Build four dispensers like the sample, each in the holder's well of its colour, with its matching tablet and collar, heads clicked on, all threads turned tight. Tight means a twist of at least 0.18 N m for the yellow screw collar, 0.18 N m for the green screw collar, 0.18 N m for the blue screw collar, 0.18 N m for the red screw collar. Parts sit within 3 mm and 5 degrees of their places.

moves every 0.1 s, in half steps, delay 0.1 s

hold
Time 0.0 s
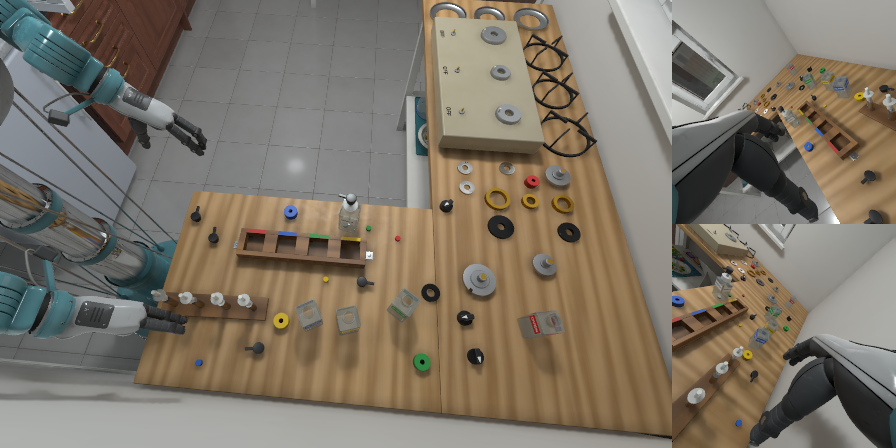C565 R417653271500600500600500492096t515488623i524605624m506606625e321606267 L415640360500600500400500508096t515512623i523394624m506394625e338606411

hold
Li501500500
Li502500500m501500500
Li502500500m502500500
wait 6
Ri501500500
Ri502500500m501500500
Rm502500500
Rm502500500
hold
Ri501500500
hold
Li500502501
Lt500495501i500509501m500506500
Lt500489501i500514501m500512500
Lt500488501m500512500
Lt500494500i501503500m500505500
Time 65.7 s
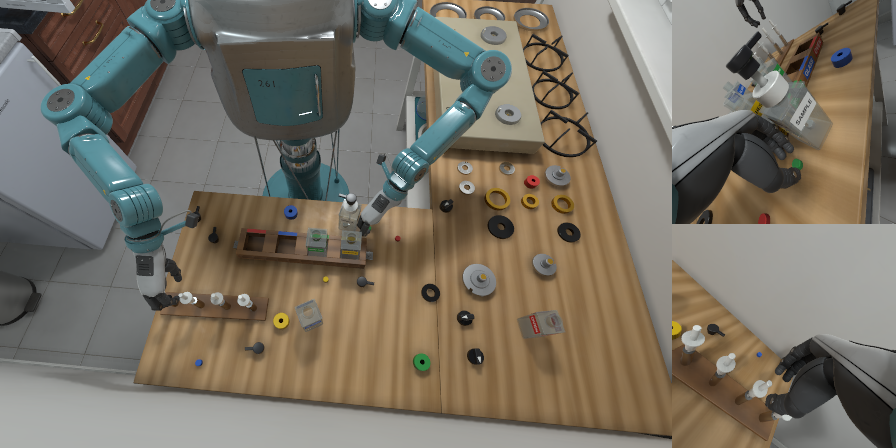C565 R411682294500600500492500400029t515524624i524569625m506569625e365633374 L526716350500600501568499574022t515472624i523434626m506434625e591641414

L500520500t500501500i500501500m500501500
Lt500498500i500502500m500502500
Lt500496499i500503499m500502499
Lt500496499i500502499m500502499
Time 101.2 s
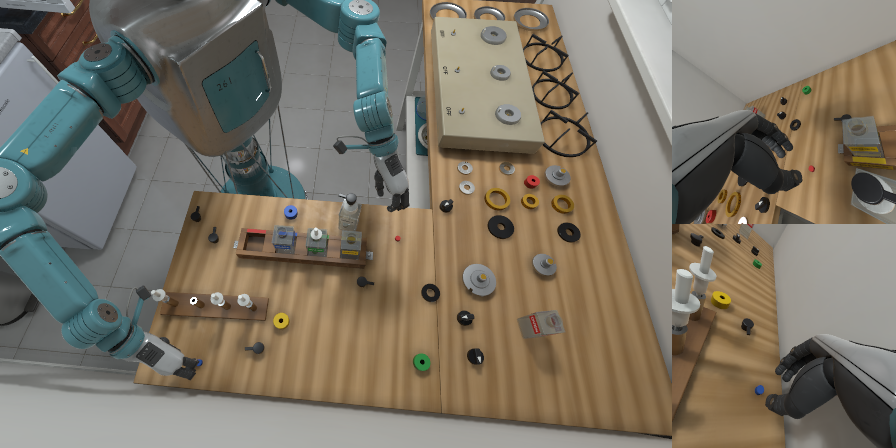C565 R414705259500600500582500443030t515524624i523569625m506570625e355627324 L533676349500600500440500580030t515476624i524431626m506430626e514628442

hold
hold
hold
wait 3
R507514495
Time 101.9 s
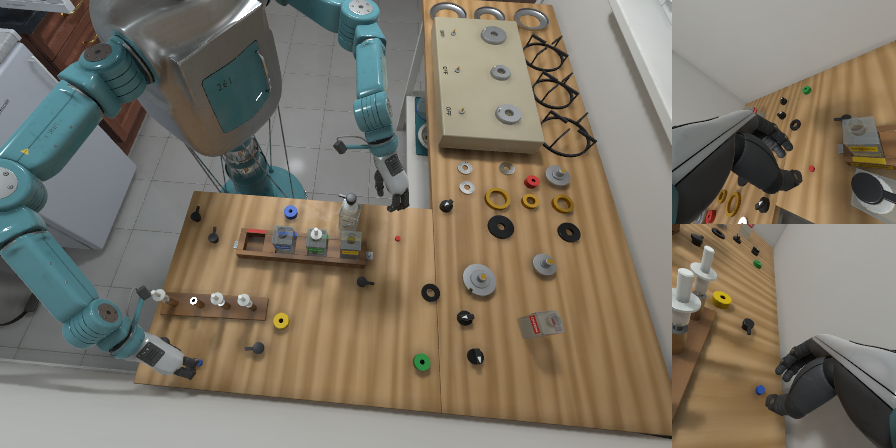C565 R414704259500600500582500443030t515524624i523569625m506570625e355627324 L533676349500600500440500580030t515476624i524431626m506430626e514628442

R513530490
R513538492500498500500
R507538495
R502538498 L500500500
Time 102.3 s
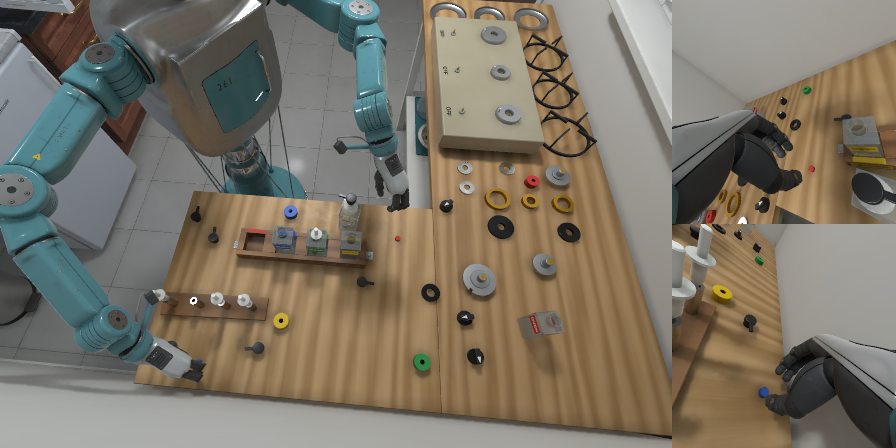C565 R417711258500600500582500443030t515524624i523569625m506570625e359629322 L533676349500600500440500580030t515476624i524431626m506430626e514628442

R500538500t500503500i500498500m500497500
R500536500t500505500i500496500m500495500
R500530500t500505500m500495500
R500518500t500504500i500496500
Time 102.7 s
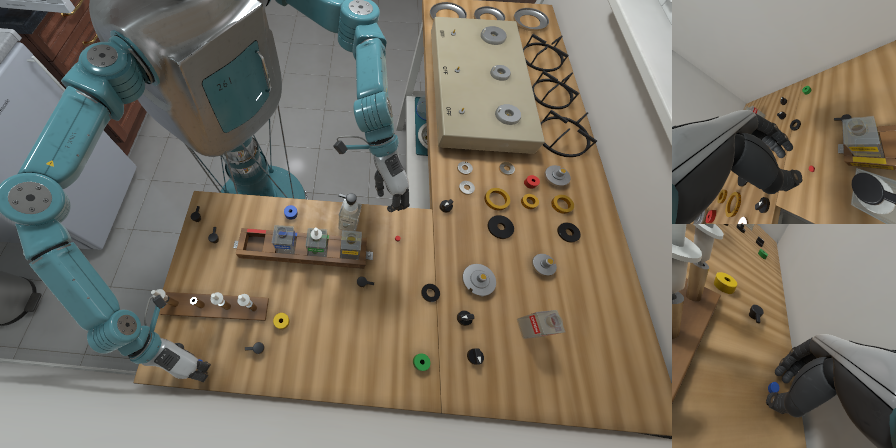C565 R417719258500600500582500443024t515527624i523567625m506566625e363633322 L533676349500600500440500580030t515476624i524431626m506430626e514628442

Ri500499500
Rt501506499i500498500m500497499
hold
Rt501505498i500497499m500497499
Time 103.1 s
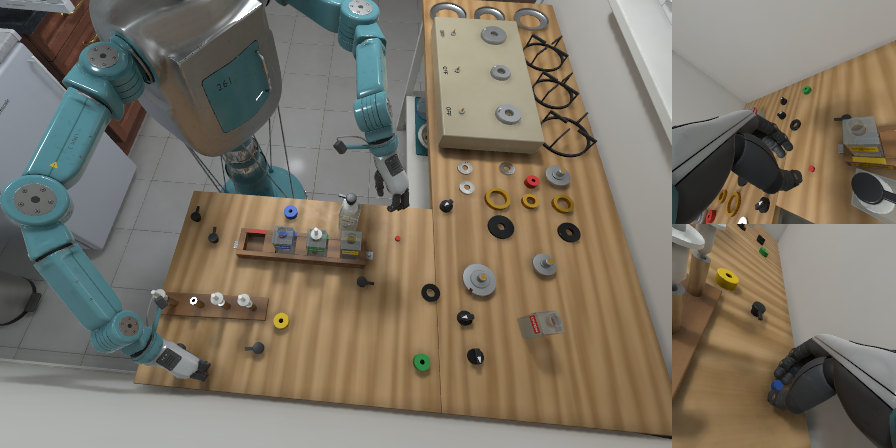C565 R417720258500600500582500443016t515532624i523564625m506563625e364635321 L533676349500600500440500580030t515476624i524431626m506430626e514628442

Rt500504499
Rm500498500
Rt500501500m500499500
Rt500499500
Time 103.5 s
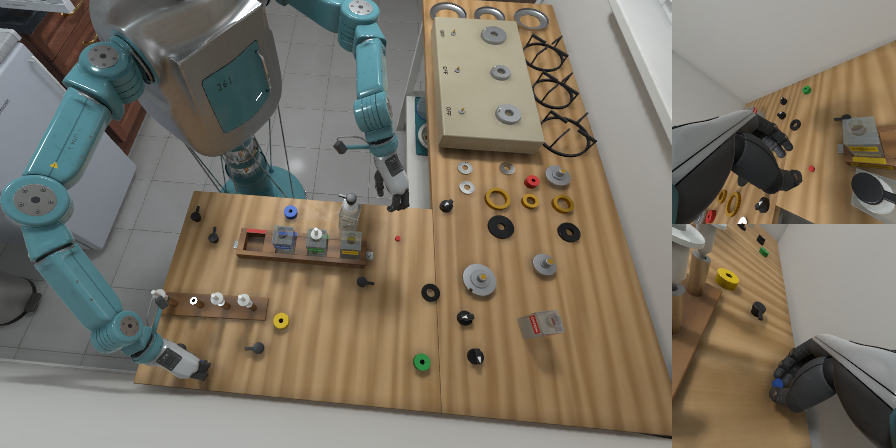C565 R417720258500600500582500443011t516535623i523562624m506561625e364635321 L533676349500600500440500580030t515476624i524431626m506430626e514628442

Ri500500501
hold
hold
R500474500 L482488502
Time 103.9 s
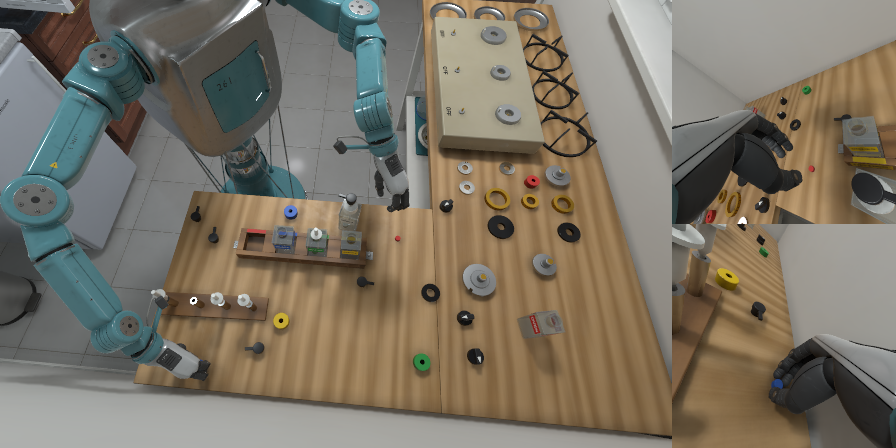C565 R417720258500600500582500443012t516534623i523562625m506561625e364635321 L533676349500600500440500580030t515476624i524431626m506430626e514628442

R500444500 L464476506498502500500
R498416500 L461470509
R500398500 L466474506500502500500
R500390500 L480486502
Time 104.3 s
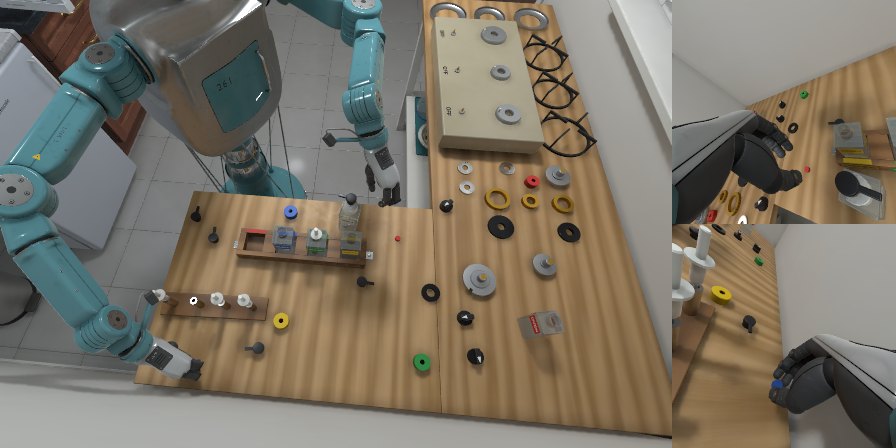C565 R417706258500600500582500443012t516534623i523562625m506561625e359629322 L526672350500600499441501581030t515476624i524431626m506430626e515627444

R500390500 L492496501
R503392506t500501500
R510398515t500502500i500499499m500499500
R529428543502502500500t500501500
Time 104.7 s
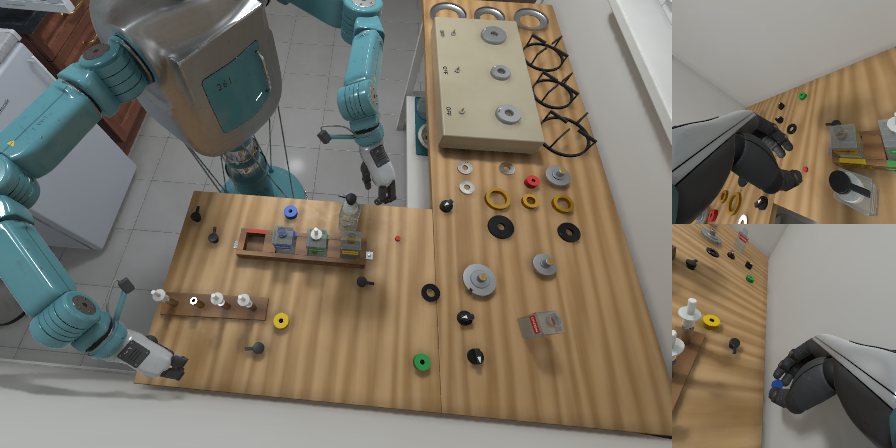C565 R417682258500600500582500443012t516534623i523562625m506561625e352624325 L524670351500600500441500581030t515476624i524431626m506430626e515626444

R547462571502504500500t500502500
R556490586500504500500m500498500
R559504592500504500500t500503499i500499500m500498499
R561510593502504500500t500503499
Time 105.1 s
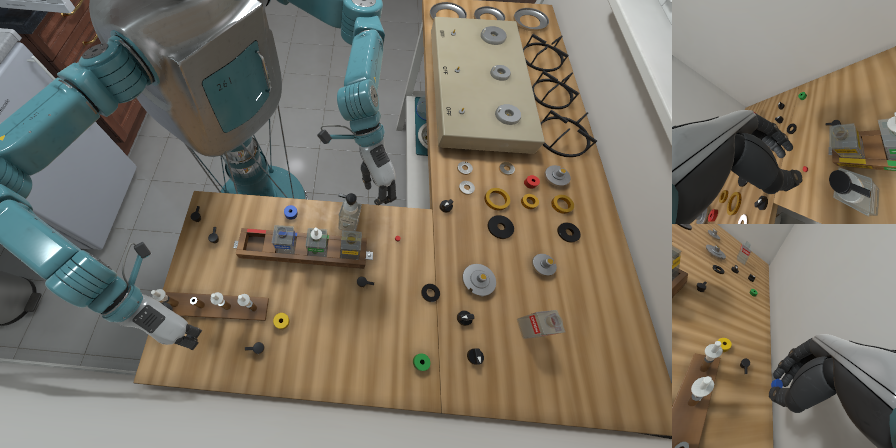C565 R427675274500600499581500441011t516535624i523561624m506560625e347623327 L524670351500600500441500581030t515476624i524431626m506430626e515626444

R561510591502504500500i500498500m500498499
R561510591502504500500
R561510593502506500500e529486487 Le500500498
R561510591e540482481
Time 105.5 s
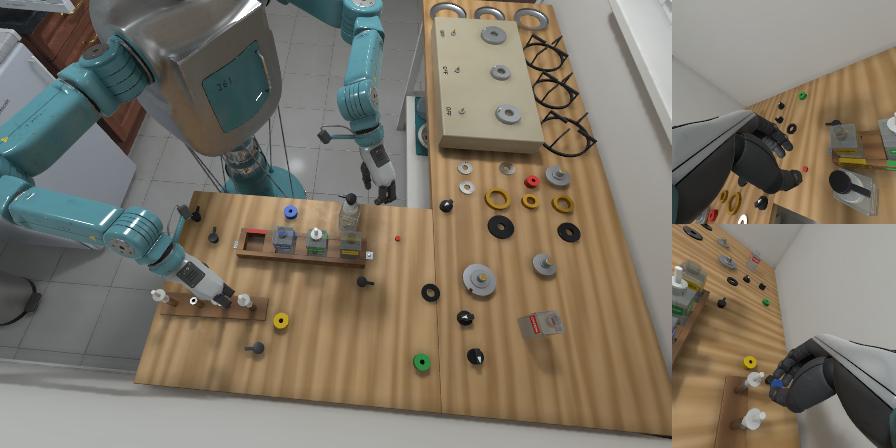C565 R440677294500600500579500438010t516535623i524561625m506560625e349623326 L524670351500600500441500581030t515476624i524431626m506430626e515626444

R561508591500504498500e550480480
R559510592500506500500
R559508592502506500500
R559510592502504500500
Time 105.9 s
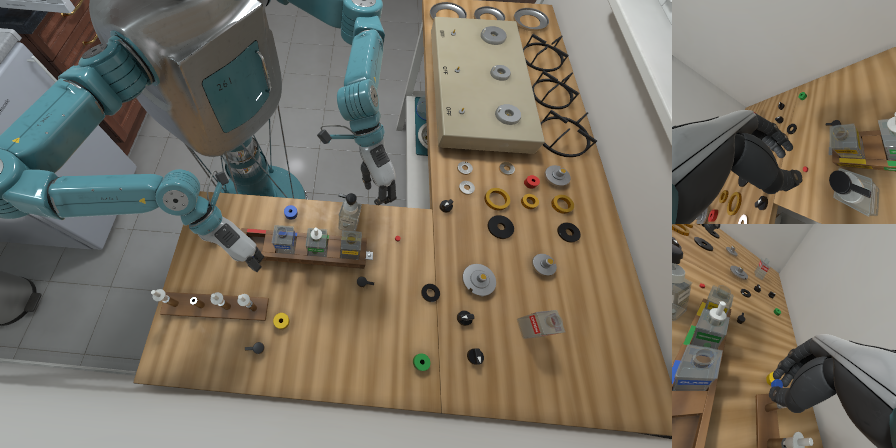C565 R452679311500600499577500436010t516535623i524560625m506560624e360619322 L524670350500600500441500581030t515476624i524431626m506430626e515626444

R556508586502504500500e589482485
R546506569
R534504550
R517502528500502498500
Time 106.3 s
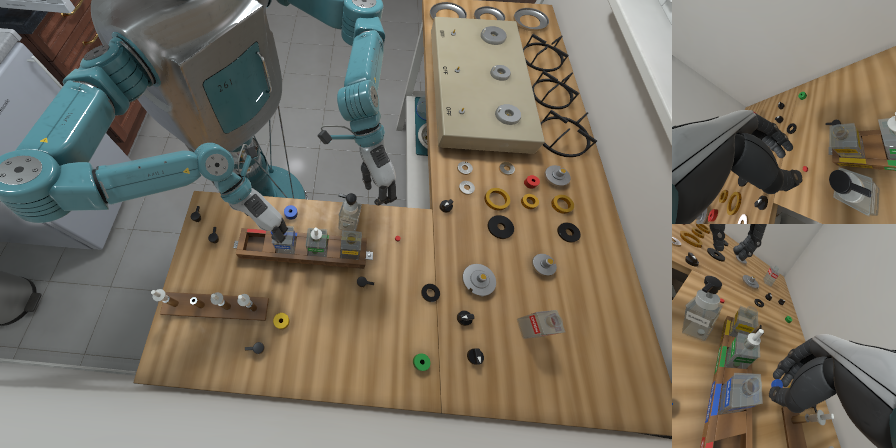C565 R464681331500600500575500434010t516535623i524560625m506560624e378616319 L524671351500600500441500581030t515476624i524431626m506430626e516626444

Ri500499500
Rt500501500m500499500
hold
hold
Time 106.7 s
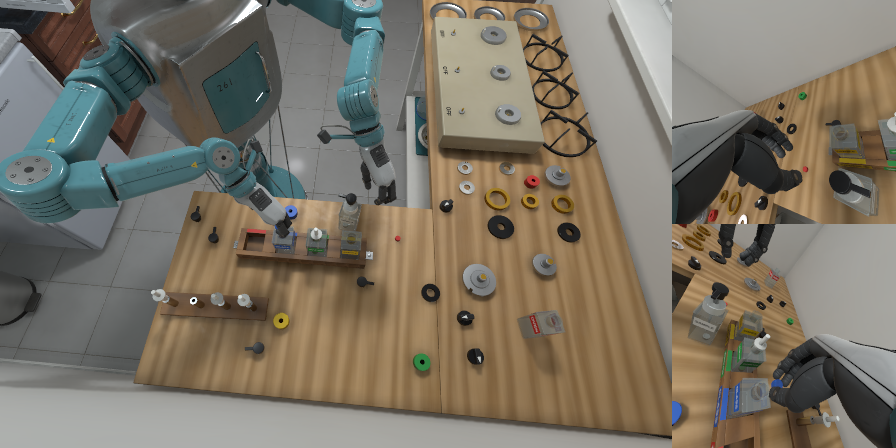C565 R465681333500600500574499433010t516535623i524560625m506560625e382616319 L524670351500600500441500581030t515476624i524431626m506430626e516626444

Rt500503500
hold
Rm500498500
Rt500503499
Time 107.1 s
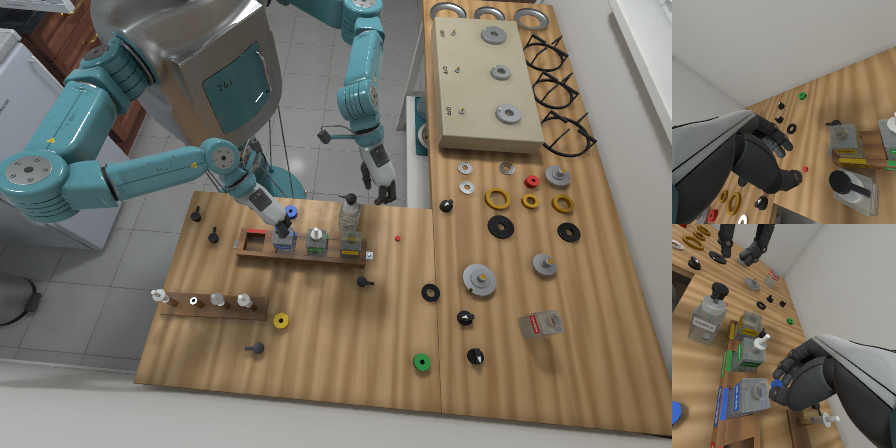C565 R465681333500600500574500433010t516535624i524560625m506560625e382616319 L524670351500600500441500581030t515476624i524431626m506430626e516626444

Ri500498500
Rm500497499
R500504500t500503499
R502514504t500504499
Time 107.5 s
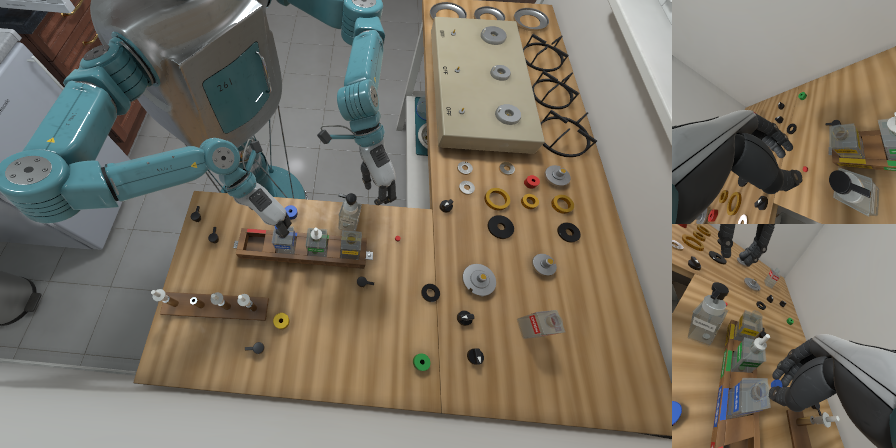C565 R465681333501600500574499433010t516535624i524560625m506559625e382616319 L524670351500600500441500581030t515476624i524431626m506430626e516626444

R505524505500500502500
R503526506
R502522504
R500520502
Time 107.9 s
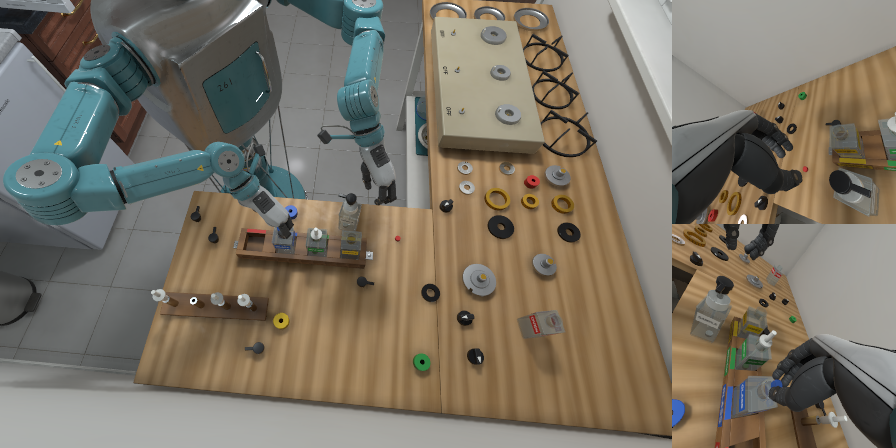C565 R466685334500600500574500433009t516535624i524560625m507559625e384617319 L524670351500600500441500581030t515476624i524431626m506430626e516626444

R500518500t500503499m500498499
Rt500501500i500499500m500499500
R500504500t500499500i500501500m500501500
Rt500499500i500502500m500502500
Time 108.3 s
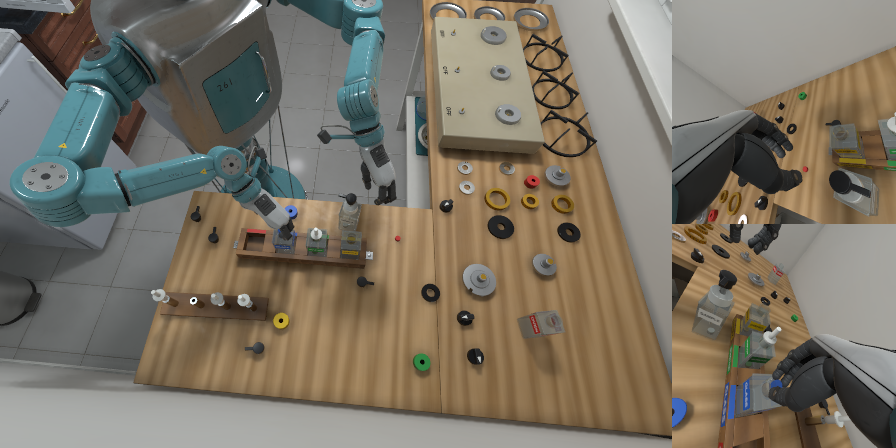C565 R466688334500600500574500433010t516534624i524559625m507559625e385619318 L524670351500600500441500581030t515476624i524431626m506430626e516626444

Rt500498500i500503500m500503500
Rt500498500i500504500m500503500
Rt500494500i500508500m500507500
Rt500494500i500510500m500509500
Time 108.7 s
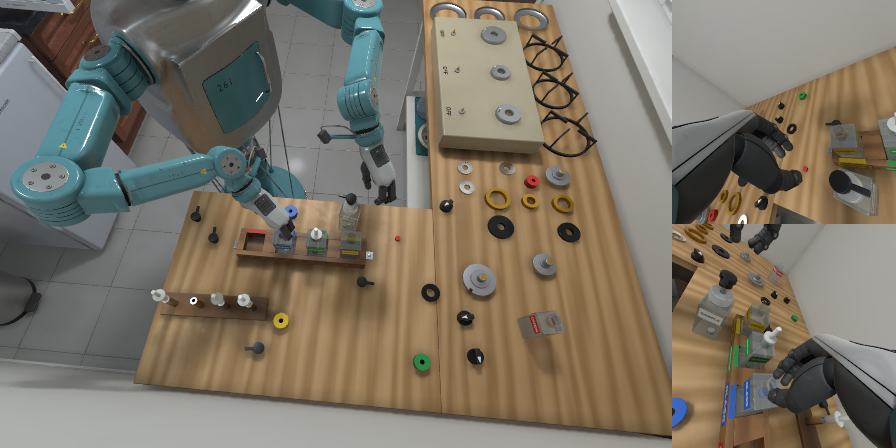C565 R466689334500600500574500433015t516532624i524562625m507562625e385619318 L524670351500600500441500581030t515476624i524431626m506430626e516626444

Rt500495500i500507500m500509500
Ri500502500
Ri500499500m500500501
hold
Rt500499500m500497500
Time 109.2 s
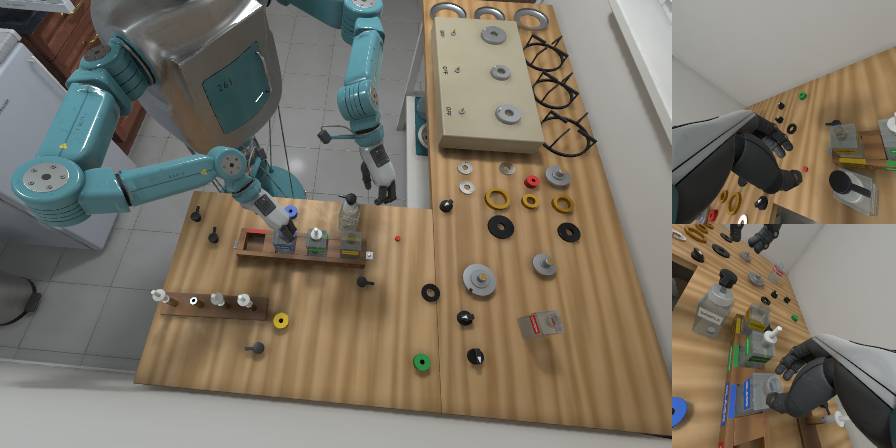C565 R466689334500600500574500433029t515526624i524570625m507571625e385619318 L524670351500600500441500581030t515476624i524431626m506430626e516626444

hold
hold
R500478500 L520512496e496498496
R500456500t500499500m500501500 L541524491500498500500
R500450500 L547528490500496500500
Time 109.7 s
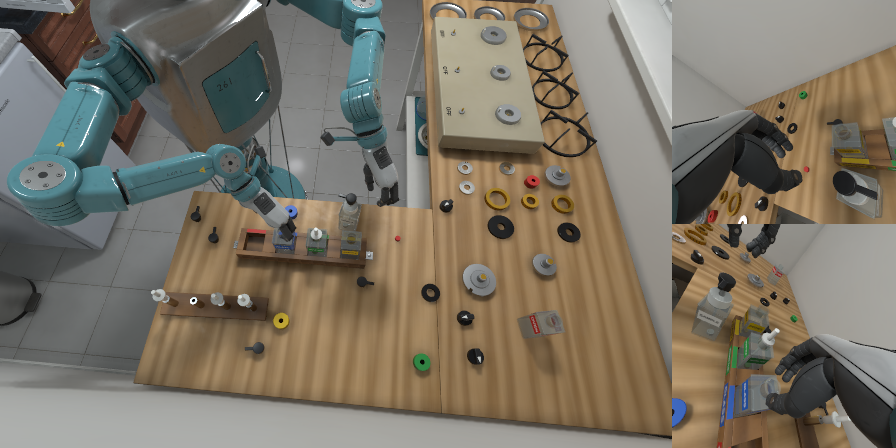C565 R466685334500600500574500433028t515525624i524569625m507568625e385618319 L527672350500600500441500581030t515476624i524431626m506430626e515626443

R500458500 L539526493
R500476500 L524514495
hold
L500500500
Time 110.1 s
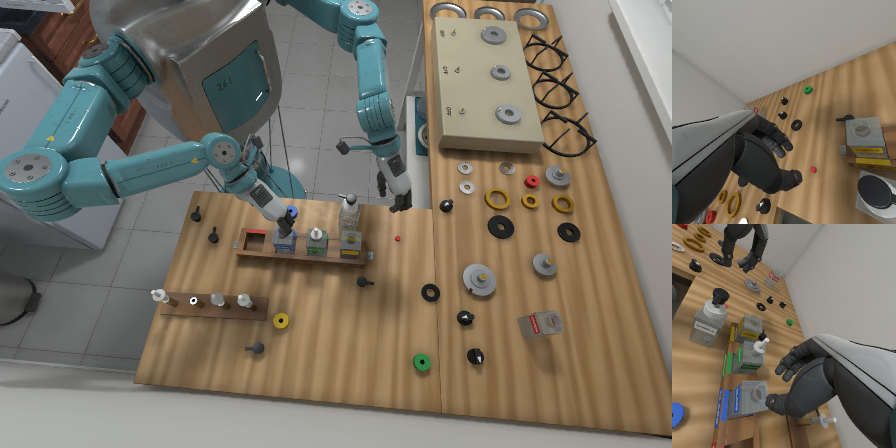C565 R466678334500600500574500433029t515525624i524569625m507569625e383615319 L534676349500600500440500580030t515476624i524431626m506430626e513628441

hold
hold
B501503496
B503507488
B504511480
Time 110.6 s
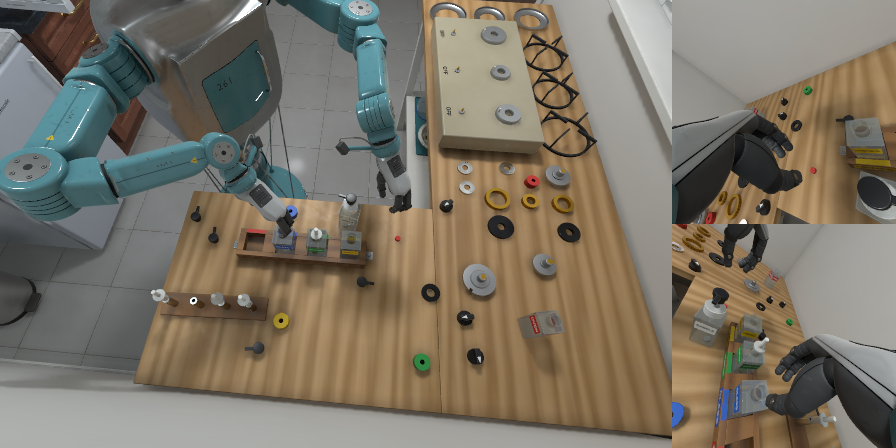C565 R466678334500600500574500432029t515525624i524569625m507569625e383615319 L534676348500600500440500580030t515476624i524431626m506430626e514628441

B506515473
R500498500 B508519465
B510523458
B511526452
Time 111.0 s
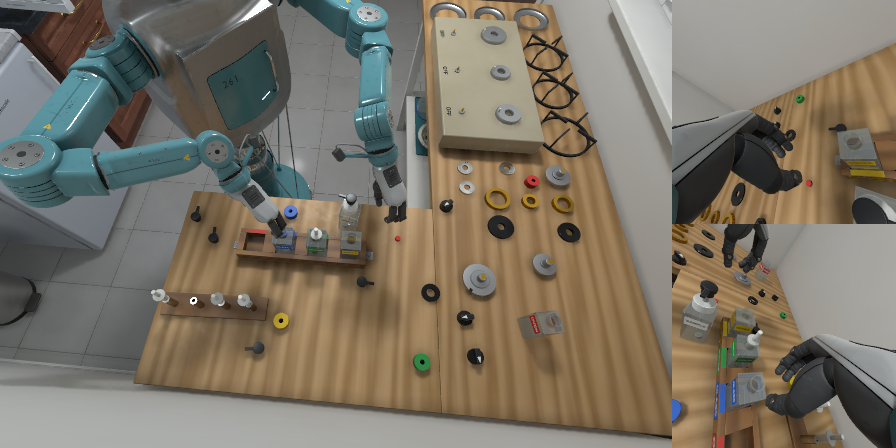C565 R461678333500600500567500426029t515525624i524569625m507569625e378615325 L530676340500600500448500586030t515476624i524431626m506430626e518628436

B513530446
B514533439
B516535434
B517538430
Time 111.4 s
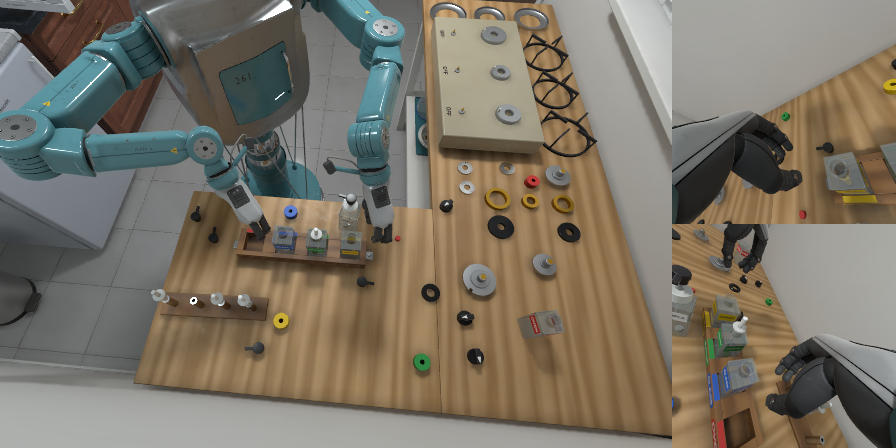C565 R454678332500600500555500417029t515525624i524569625m507569625e370615339 L524676329500600500462500592030t515476624i524431626m506430626e527628424

B518540427
B519541424
B519542422
B520543421
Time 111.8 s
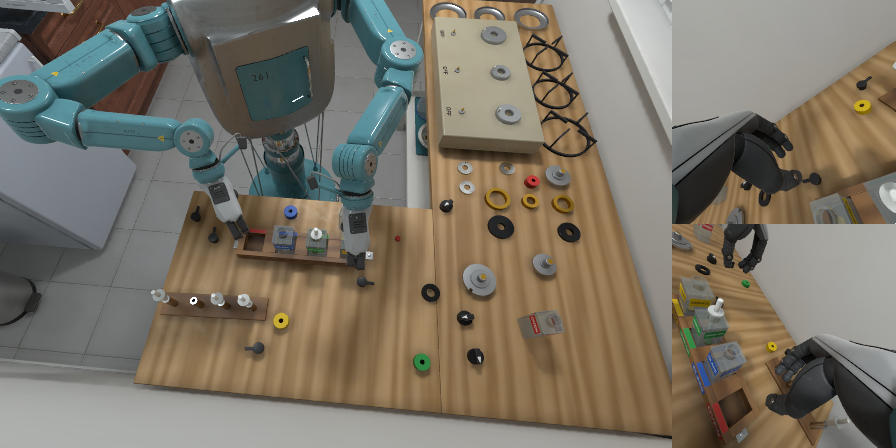C565 R442678334500600500532500405029t515525624i524569625m507569625e363615359 L508676313500600500487500599030t515476624i524431626m506430626e535628406

B520543420
B520543420
B520542421
B519541423
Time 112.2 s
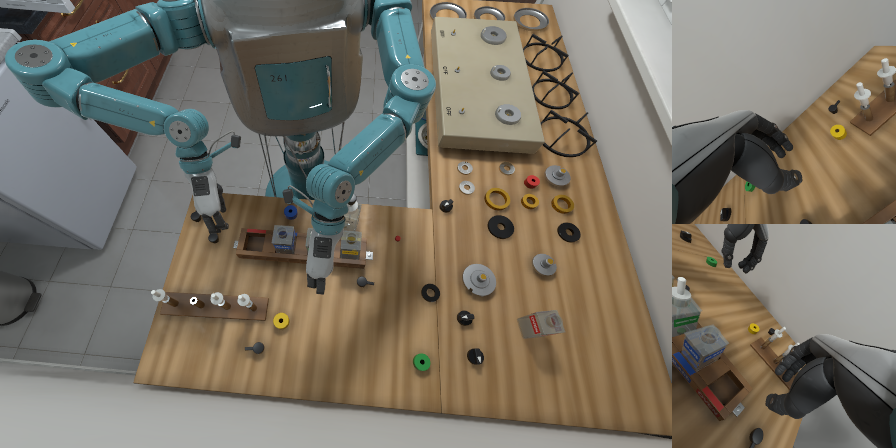C565 R432678337500600500510500401029t515525624i524569625m507569625e360615382 L492676302500600500509500600030t515476624i524431626m506430626e539628385

B518540426
B517538429
B516536433
B515533438
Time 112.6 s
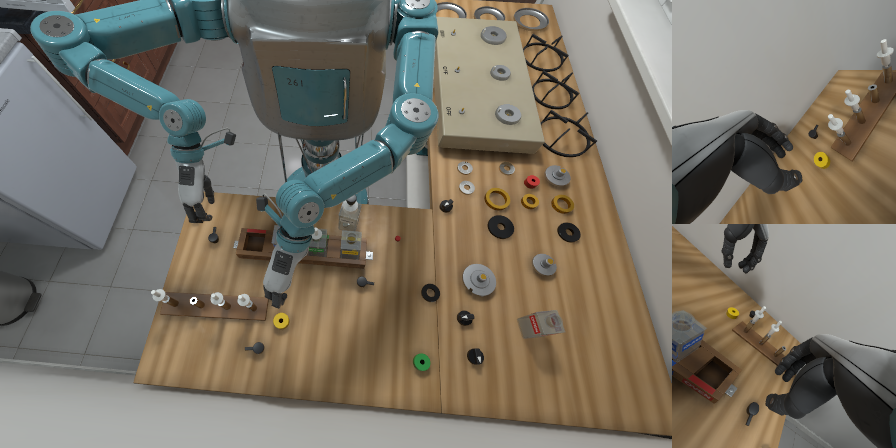C565 R422678344500600500484500401029t515525624i524569625m507569625e363615403 L471676295500600500534500594030t515476624i524431626m506430626e538628364

B514530444
B512527450
B510524456
B508521463
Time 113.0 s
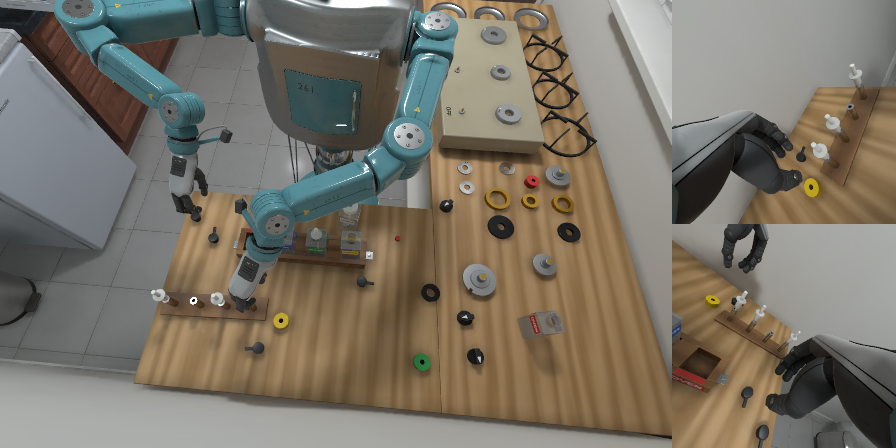C565 R416678349500600500468500405029t515525624i524569625m507569625e369615419 L456676292500600500550500587030t515476624i524431626m506430626e533628349

B506516471
B505512478
B503508486
B501503494
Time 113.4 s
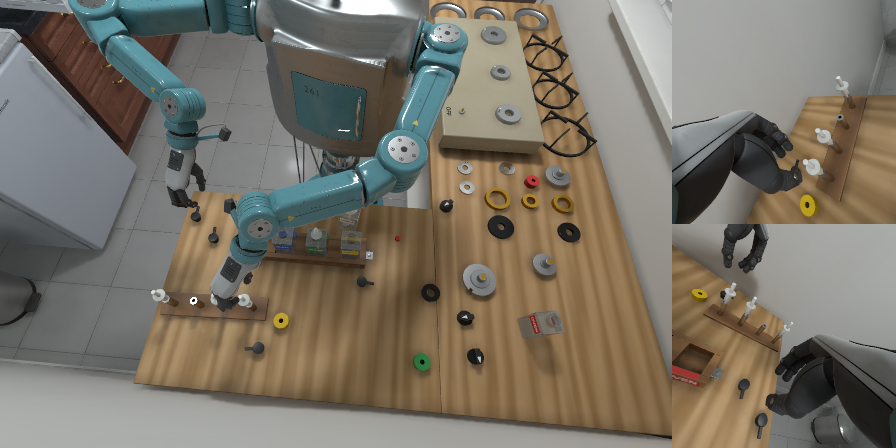C565 R414678353500600500460500408029t515525624i524569625m507569625e373615427 L449676293500600500557500582030t515476624i524431626m506430626e530628342

hold
hold
hold
hold
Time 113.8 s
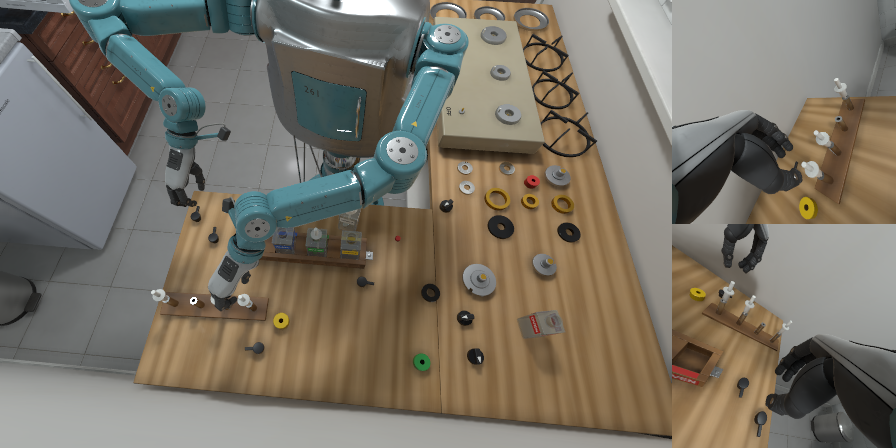C565 R413678353500600500459500409029t515525624i524569625m507569625e373615427 L448676293500600500557500582030t515476624i524431626m506430626e530628341

hold
hold
L502514498
L504526496
L504530496
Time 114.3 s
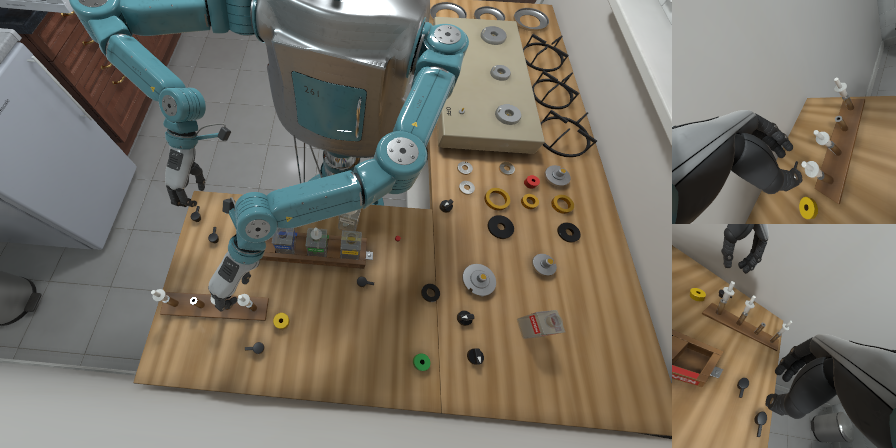C565 R413678353500600500459500409029t515525624i524569625m507569625e373614427 L448677293500600500557500582030t515476624i524431626m506430626e530629341

L504524498500498500500
L502514500
hold
hold
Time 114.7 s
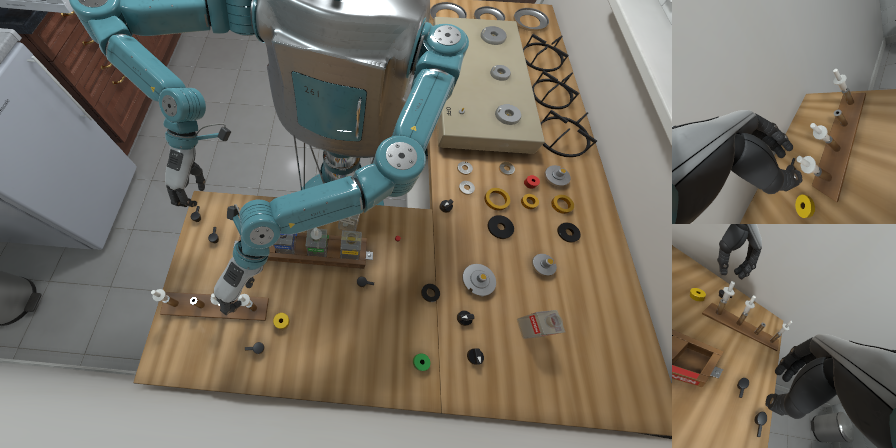C565 R413678353500600500459500409029t515525624i524569625m507569625e373615427 L449682292500600500557500582030t515476624i524431626m506430626e530632341

hold
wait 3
L491510495
L485520492
L487532495
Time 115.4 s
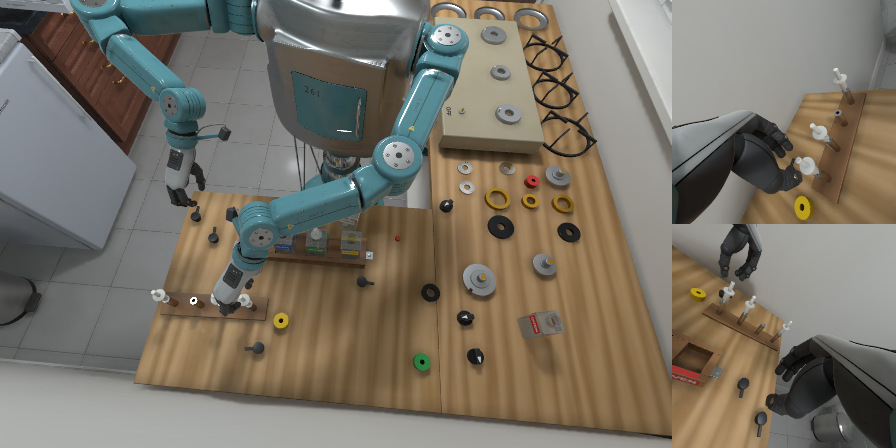C565 R413678353500600500459500409029t515525624i524569625m507569625e373614427 L448684291500600500557500582030t515476624i524431626m506430626e529632342

L496536498t500497500i500504500m500504500
L500534500t500495500i500506500m500506500
L500528500t500495500i500506500m500506500
L500516500t500495500i500506500m500506500
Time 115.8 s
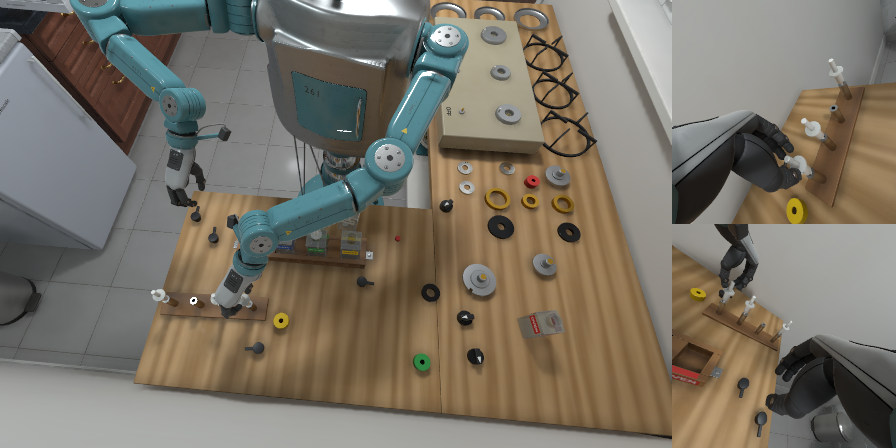C565 R413678353500600500459500409029t515525624i524569625m507569625e373615427 L447691291500600500557500582022t515472624i524435626m506435626e526636344

L500508500t500496500i500506500m500506500
Lt500495500i500506500m500506500
L500502500t500495500i500506500m500506500
L500502500t500495500i500506500m500506500
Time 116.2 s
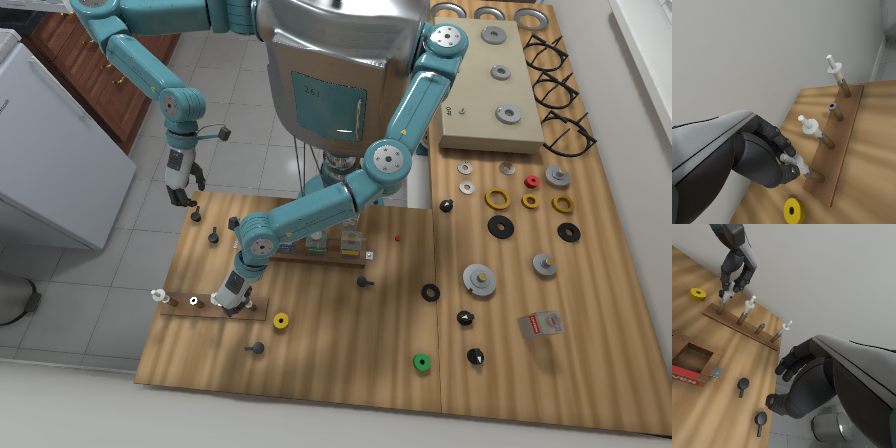C565 R413678353500600500459500409029t515525624i524569625m507569625e373614427 L447693291500600500557500582009t515467625i524442626m506442626e526637344

Lt500495500i500507499m500506499
Lt500497500
Lt500495499i499502499m500502499
L500496500t501492497i499502499m500502498
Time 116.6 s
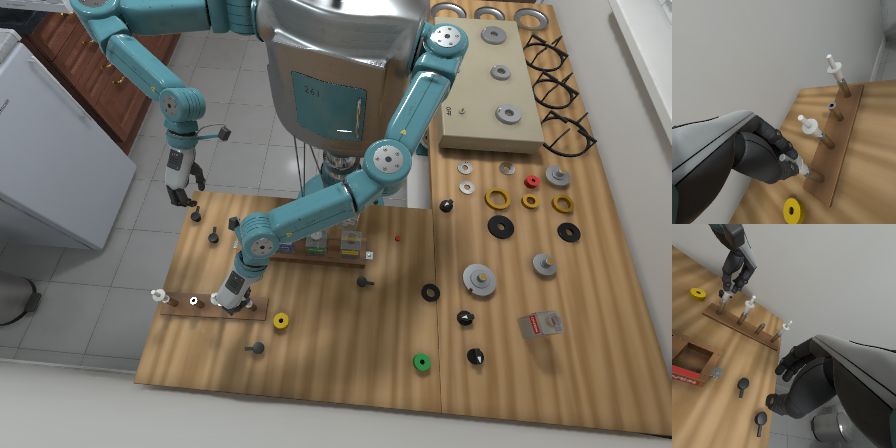C565 R413678353500600500459500409029t515525624i524569625m507569625e373615427 L447693291500600500557500582002t515464625i524447626m506447626e526637344

L500474500
L500448500t501492497i499505498m500505498
L504422502i499506498
R502500496 L513408507500498500500e524446483
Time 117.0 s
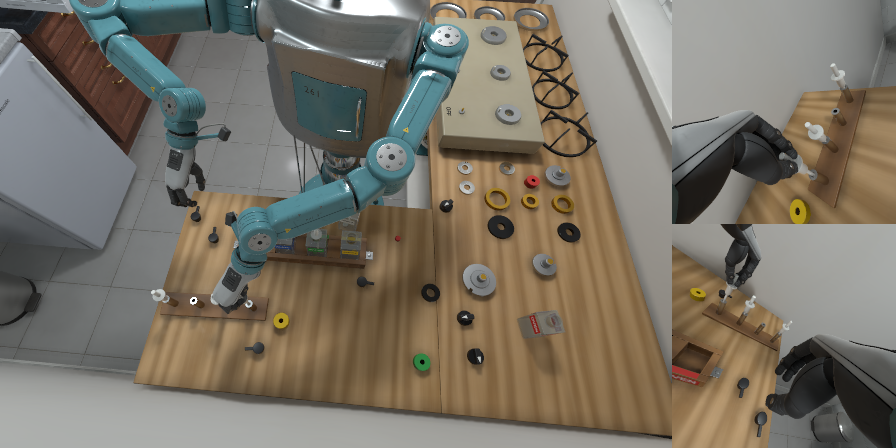C565 R413678353500600500459500409029t515525624i524569625m507569625e373615427 L447685291500600500557500582001t515463624i524447626m507447625e526635343

R507502473500498500500 L535414520502488500500
R516504446500494500500 L559432535502476498500
R523506419500492500500 L576450543500468498500
R529506402500490500500 L584464548500466500500
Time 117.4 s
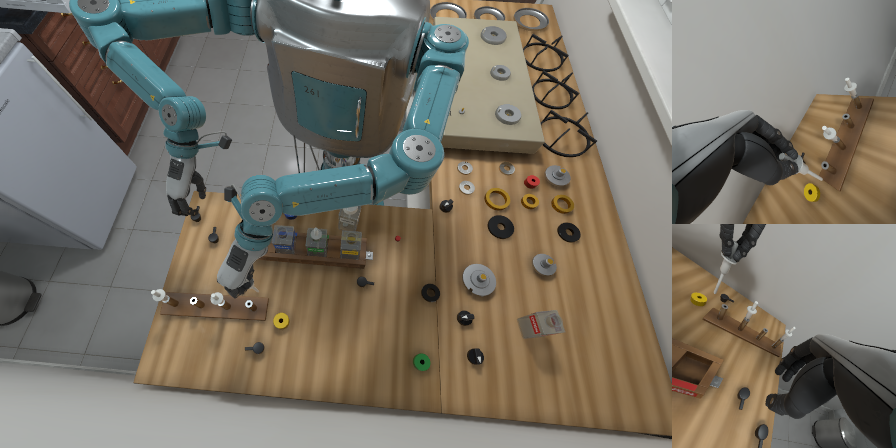C565 R416679345500600500462500408029t515524624i524569625m507569625e375614422 L456668297500600500546500589000t515463624i525448626m507448626e536625339

R530506394498490500500e547498418 L589470552502466500500
R529508392498490500500e553502419 L589472552502466500500
R529508392498488500500e558506425 L589470552502466500500
R529508392498488500500 L587470552502466498500
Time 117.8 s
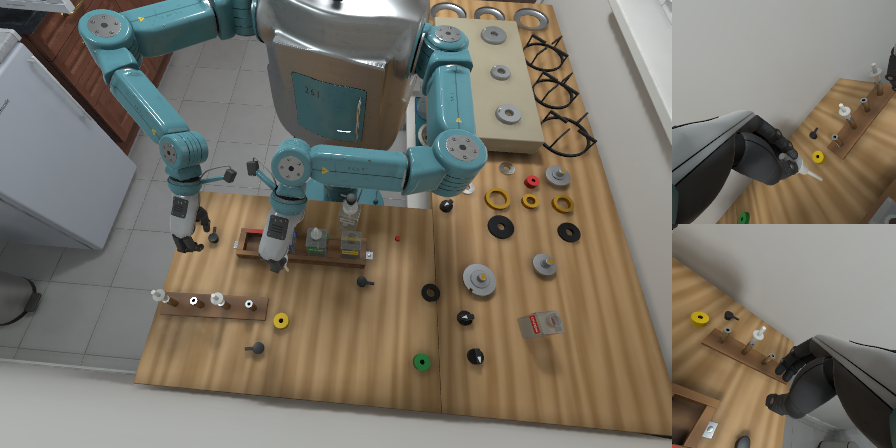C565 R422681322500600501469501405029t515525624i524569625m507569625e385615405 L475661308499600499523501597000t515463624i525448626m507448626e552621335

R530506394498490500500 L587470552502464498500
R528508398498490500500 L587472552502464498500e549468504
R522506415498492500500 L588470550502466498500e554440512
R515502440498494500500 L589472552502466498500
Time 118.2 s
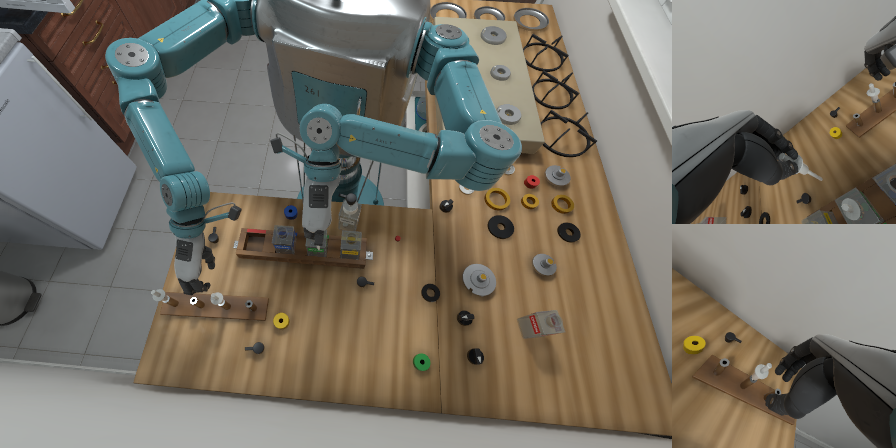C565 R429682300500600501477501403029t515525624i524569625m507569625e400619389 L493655319500600499497501600000t515463624i525448626m507448626e564615336

R506500469e526508485 L583488553502464500500e547432523
L574510546502466500500e539430526
L547528527502476498500e522454518
R500498500 L520538512502486498500e501480506
